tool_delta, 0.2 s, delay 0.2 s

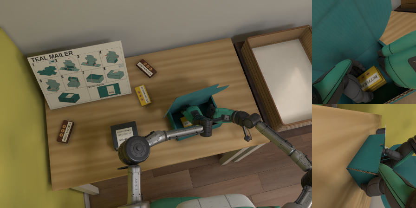R 294 1288 476, -10 71 69, -97 7 -22, 4, tips 14 44 123, 21 62 123, 4 63 124, -12 63 121, -27 63 110. L 181 1275 433, -1 100 0, 33 1 -94, 67, tips 15 -6 125, 21 -88 126, 4 -88 126, -13 -88 121, -27 -95 107. Base. Camera 2121, 0 93 37, 100 0 0

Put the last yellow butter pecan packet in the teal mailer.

R508499506500501500496t507536478i500485495m500491496r500494498l500499500 L463538430500500501502t500501500i500499500m500500500r500499500l500503501 B500500500
